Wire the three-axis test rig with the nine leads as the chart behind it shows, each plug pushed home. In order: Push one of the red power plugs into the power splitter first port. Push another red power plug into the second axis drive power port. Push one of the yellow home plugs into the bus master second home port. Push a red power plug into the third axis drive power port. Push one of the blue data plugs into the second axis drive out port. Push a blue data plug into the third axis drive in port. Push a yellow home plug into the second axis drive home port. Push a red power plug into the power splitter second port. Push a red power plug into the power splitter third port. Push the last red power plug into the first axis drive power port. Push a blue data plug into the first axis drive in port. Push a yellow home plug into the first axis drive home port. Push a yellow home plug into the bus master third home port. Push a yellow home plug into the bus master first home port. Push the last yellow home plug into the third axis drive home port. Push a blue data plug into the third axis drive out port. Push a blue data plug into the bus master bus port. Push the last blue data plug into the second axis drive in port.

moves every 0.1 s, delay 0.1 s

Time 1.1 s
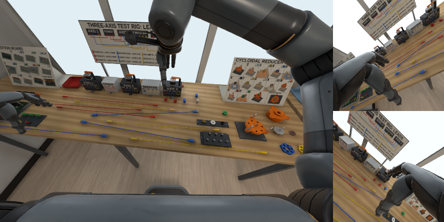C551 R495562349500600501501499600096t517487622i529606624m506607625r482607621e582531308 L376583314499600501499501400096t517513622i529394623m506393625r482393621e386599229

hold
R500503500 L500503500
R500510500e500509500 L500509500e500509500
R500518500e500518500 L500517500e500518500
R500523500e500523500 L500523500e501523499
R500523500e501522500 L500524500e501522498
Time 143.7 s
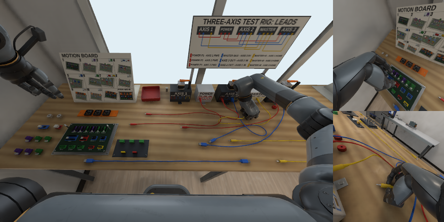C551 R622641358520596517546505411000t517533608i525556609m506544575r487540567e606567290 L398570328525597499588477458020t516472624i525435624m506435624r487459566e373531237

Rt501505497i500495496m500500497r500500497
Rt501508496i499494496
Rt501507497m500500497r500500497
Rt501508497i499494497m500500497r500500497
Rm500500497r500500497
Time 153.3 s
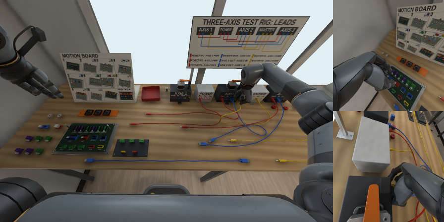C551 R612632382473592530580538453000t510540606i525554609m506545564r486542557e605563293 L398570329525597499588477458020t516472624i525435624m506435624r487459566e373531238

R500500503t500499500i500501500
R501500503t500499500
Rt500498500i500502500
R501501500t501497500i500502500 L501500501
Rt502493501i500506500m500500502r500499502
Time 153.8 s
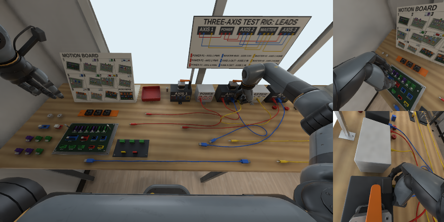C551 R612632382473591530580539454000t509537605i525557610m506545564r486542557e606563291 L398570329525597499588477458020t516472624i525435624m506435624r487459566e373531237

Rt506491502i501506500m500499506r500499505 L501500501
Rt507492502m500500506r500498506
Rt509494502i500501499m500500506r500498506
R502493500t510490501i501504499m500500506r500499505
R504482497t510490501r500500504 L499500500
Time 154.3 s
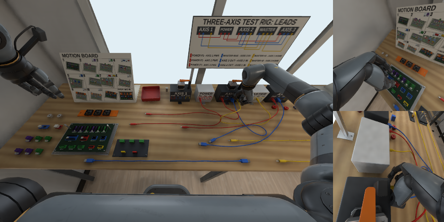C551 R613631381473592530580538455007t514530607i525562609m506544571r487540564e607562291 L398570329525597499588477458020t516472624i525435624m506435624r487459566e373531238

R506473486500498500500t509490501
R506469472501494499500t508493501
R496476460501487498500t504497501m500500501 L500500500
R479485454502480497500t497505500
R458494464503477497500t494506500
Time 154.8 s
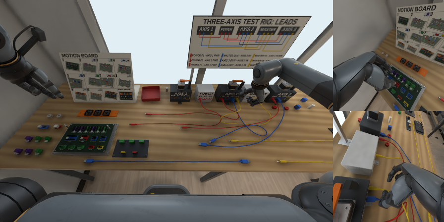C551 R610619365471592528589536472018t523521608i526566609m506544575r487540566e618552273 L398570329525597499588477458020t516472624i525435624m506435624r487459566e373531237

R442500481503476497500t494506499
R434503494502476496500t497503500
R432504499502477496500
R433503500503478497500
R434503499504477497500
